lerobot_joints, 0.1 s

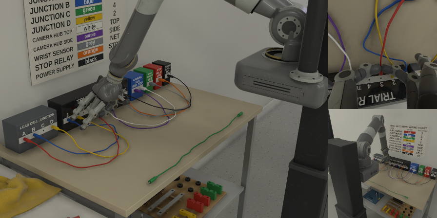R joints -18 59 0 95 -144 -3 77, 696 206 56, 38 14 -92, 3 99 16, 0, tips 0 -16 159, 30 95 176, 0 7 161, -30 95 176. Torso joints 946. Base. Camera -388 1323 761, 52 -76 -40, -82 -58 3
{"j1.pos": -17.7, "j2.pos": 58.9, "j3.pos": -0.3, "j4.pos": 95.5, "j5.pos": -144.2, "j6.pos": -2.7, "j7.pos": 77.4, "grip.pos": 0, "thumb_x.pos": 0.0, "thumb_y.pos": -15.7, "thumb_z.pos": 158.6, "index_x.pos": 30.3, "index_y.pos": 95.0, "index_z.pos": 176.0, "middle_x.pos": 0.0, "middle_y.pos": 7.3, "middle_z.pos": 161.1, "ring_x.pos": -30.3, "ring_y.pos": 95.0, "ring_z.pos": 176.3, "t1.pos": 945.5, "forward.pos": 0.0, "left.pos": 0.0, "turn_left.pos": 0.0}

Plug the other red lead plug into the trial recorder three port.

{"j1.pos": -17.8, "j2.pos": 60.3, "j3.pos": -0.7, "j4.pos": 93.3, "j5.pos": -143.5, "j6.pos": -3.5, "j7.pos": 77.4, "grip.pos": 0, "thumb_x.pos": 0.0, "thumb_y.pos": -6.2, "thumb_z.pos": 152.9, "index_x.pos": 30.3, "index_y.pos": 95.1, "index_z.pos": 175.9, "middle_x.pos": 0.0, "middle_y.pos": -8.6, "middle_z.pos": 150.9, "ring_x.pos": -30.3, "ring_y.pos": 94.5, "ring_z.pos": 176.3, "t1.pos": 945.6, "forward.pos": 0.1, "left.pos": 0.0, "turn_left.pos": 0.0}
